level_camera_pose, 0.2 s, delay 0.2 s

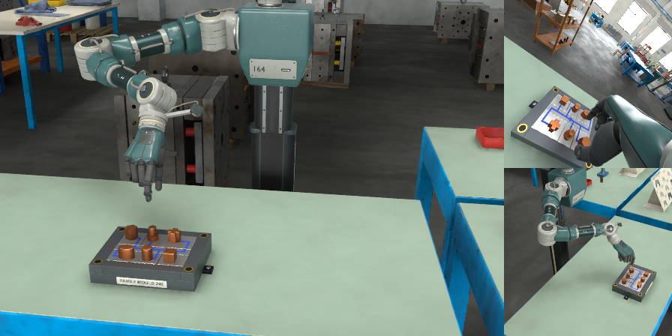R -218 537 1202, 2 100 -6, -18 -5 -98, 33, tips 15 14 125, 15 80 125, 6 43 73, -10 41 62, -22 40 57. Base. Camera 698, 0 37 93, 100 -1 0
R445634551502600494482495402033t500500500i500500500m500500500r500500500l500500500 B500500500

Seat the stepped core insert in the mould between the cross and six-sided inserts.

R449620567500600500482500402032m500500501r500500503l500500501
